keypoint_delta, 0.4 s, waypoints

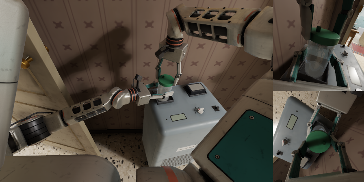R 146 425 497, 0 100 0, -83 1 56, 76. L 152 495 500, 90 17 40, 40 1 -92, 68. Camera 1280, 0 72 70, 100 0 0

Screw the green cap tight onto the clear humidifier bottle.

R500509500458500476541500524 L500500500496500509504500491
